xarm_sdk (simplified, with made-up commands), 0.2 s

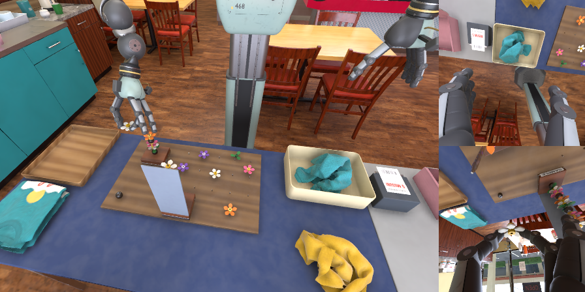R 576 -383 289, 55 -11 -83, 26 97 4, 26, tips 0 -23 145, 23 87 141, 0 21 146, -23 87 141. L 468 354 439, 0 0 -100, 0 -100 0, 126, tips 0 76 145, 23 -74 147, 0 -74 147, -23 -74 147. Base. Camera 1045 -38 718, -69 -7 -72, -10 99 0
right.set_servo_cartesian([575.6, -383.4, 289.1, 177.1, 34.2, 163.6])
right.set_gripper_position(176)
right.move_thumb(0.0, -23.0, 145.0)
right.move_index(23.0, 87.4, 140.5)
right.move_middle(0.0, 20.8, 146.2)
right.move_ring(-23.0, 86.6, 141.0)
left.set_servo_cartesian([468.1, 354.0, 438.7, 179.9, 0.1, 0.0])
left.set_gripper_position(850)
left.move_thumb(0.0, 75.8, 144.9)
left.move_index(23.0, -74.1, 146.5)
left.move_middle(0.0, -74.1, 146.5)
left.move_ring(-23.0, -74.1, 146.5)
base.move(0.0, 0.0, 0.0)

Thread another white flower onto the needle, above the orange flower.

right.set_servo_cartesian([555.3, -384.1, 300.2, 177.1, 34.2, 172.6])
right.set_gripper_position(77)
right.move_thumb(0.0, -19.2, 144.1)
right.move_index(23.0, 88.2, 139.8)
right.move_middle(0.0, 15.8, 145.2)
right.move_ring(-23.0, 87.6, 140.0)
left.set_servo_cartesian([468.1, 353.8, 438.7, 180.0, 0.1, 0.0])
base.move(0.0, 0.1, 0.0)
